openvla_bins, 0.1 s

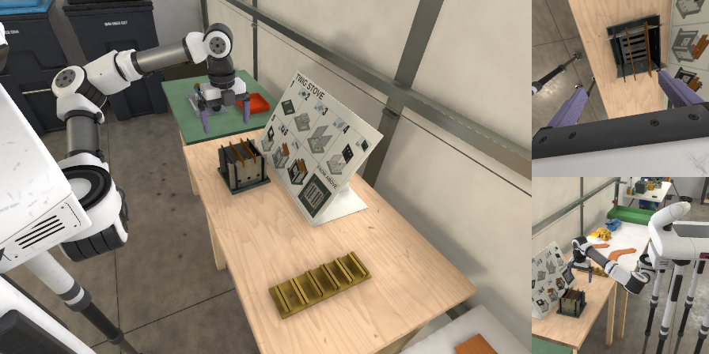R -113 -153 807, -1 75 66, 89 -30 35, 110. Base. Camera 653, 2 -75 -67

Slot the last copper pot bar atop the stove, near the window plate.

done
